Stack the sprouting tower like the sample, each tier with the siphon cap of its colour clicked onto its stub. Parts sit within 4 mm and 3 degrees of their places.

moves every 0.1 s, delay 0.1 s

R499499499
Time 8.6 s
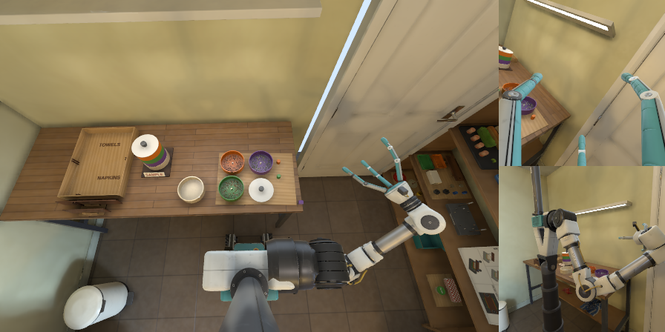C566 R615686341448507585586500552175t500404700i583548700m417548700e597740240

B500505500
B500518500
B500535500
B500547500
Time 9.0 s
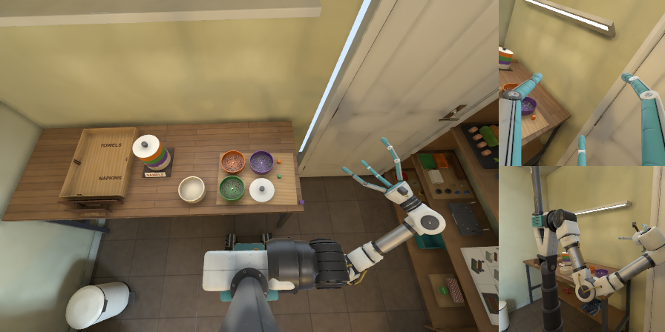C566 R612687341448507585586501552175t500404700i583548700m417548700e593740240

R486494499 B500550500
B500544500
B500530500
hold
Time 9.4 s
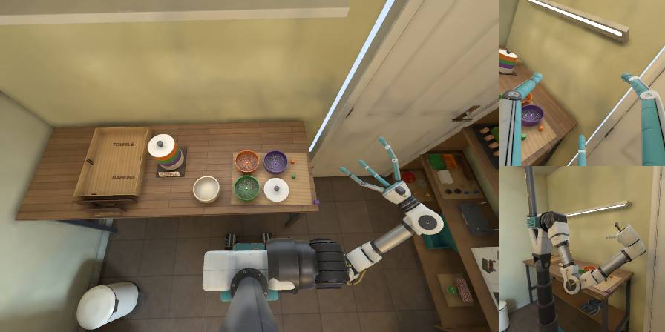C566 R613684341448507585586499552175t500404700i583548700m417548700e600740240

hold
hold
hold
hold
